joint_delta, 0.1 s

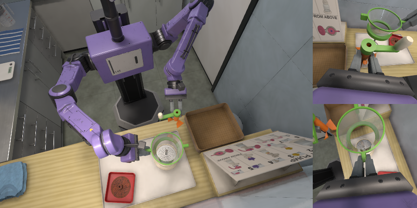R joints 112 18 81 49 102 95 -74, 655 -55 244, 13 53 -84, 97 -24 0, 11. L joints 164 36 33 125 75 35 60, 544 129 230, 76 -24 -60, -31 -95 0, 23. Torso joints 638. Base. Camera 823 -46 950, -45 13 -88, 35 94 -4

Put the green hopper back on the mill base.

R481494500488505512439489 L501501500501499500501477
